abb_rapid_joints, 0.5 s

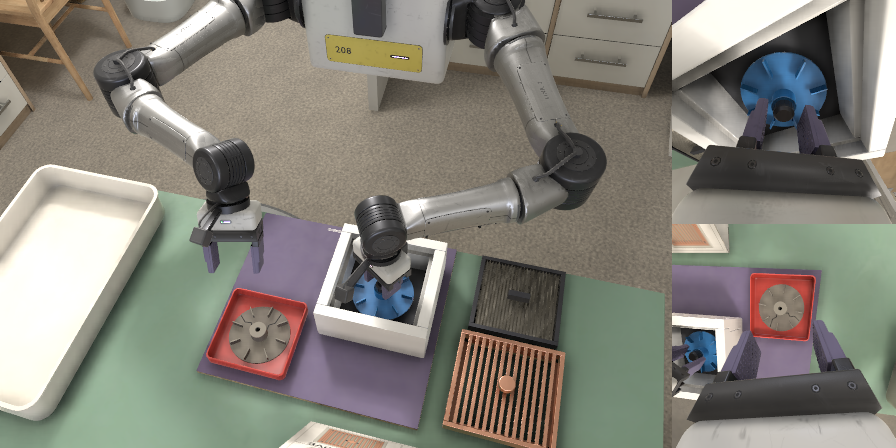R joints 91 30 -85 93 -112 77 52, 636 -97 189, 48 12 -87, 23 -97 0, 66. L joints 82 32 -85 95 -97 92 28, 550 134 79, 0 0 -100, -56 -83 0, 39. Torso joints 295. Base. Camera 1107 296 1062, -54 -23 -81, -29 95 -8
T_ROB_R: MoveAbsJ [91.4,29.7,-84.8,93.1,-111.5,76.7,52.0], vmax, fine, tool0;
T_ROB_R: g_MoveTo 65.8;
T_ROB_L: MoveAbsJ [81.6,32.1,-84.6,94.6,-96.8,91.5,28.1], vmax, fine, tool0;
T_ROB_L: g_MoveTo 38.6;
Set_torso [295.4];
Set_base [0.0,0.0,0.0];

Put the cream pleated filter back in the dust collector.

T_ROB_R: MoveAbsJ [91.4,29.7,-84.8,93.2,-111.5,76.8,52.1], vmax, fine, tool0;
T_ROB_L: MoveAbsJ [85.8,42.7,-80.2,104.6,-96.2,93.2,35.7], vmax, fine, tool0;
T_ROB_L: g_MoveTo 64.9;
Set_base [0.1,0.1,0.0];
